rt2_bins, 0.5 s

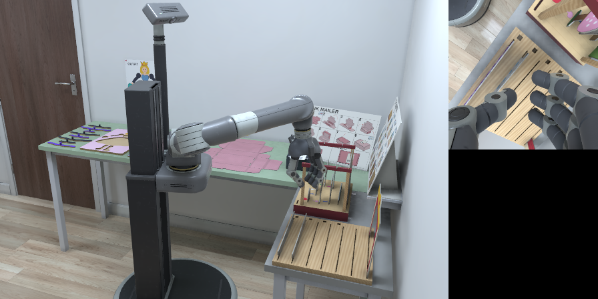R 558 -191 209, 13 1 -99, 92 38 12, 17, tips 0 -21 176, 30 20 178, 0 20 178, -30 19 178. Base. Camera 389 -1636 858, -9 93 -35, 100 10 0

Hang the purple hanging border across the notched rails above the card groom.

0 108 101 97 135 121 59 226 128 128 128 128 128 128 128 128 128 128 128 128 128 128 128
